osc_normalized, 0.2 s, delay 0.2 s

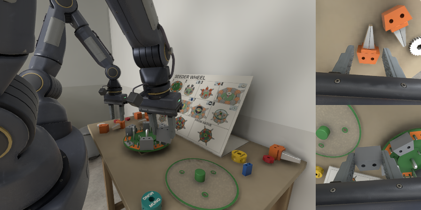R 384 -142 119, 21 12 -97, -53 85 -1, 45. L 337 229 64, 0 0 -100, -59 81 0, 49. Base. Camera 175 -487 300, 47 85 -24, 87 -49 -2

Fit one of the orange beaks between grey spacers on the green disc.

[-0.142, 0.312, -0.014, 0.001, 0.004, -0.257, 0.36, 0.000, 0.000, 0.000, 0.000, 0.000, 0.000, 0.11, 0.000, 0.000, 0.000]
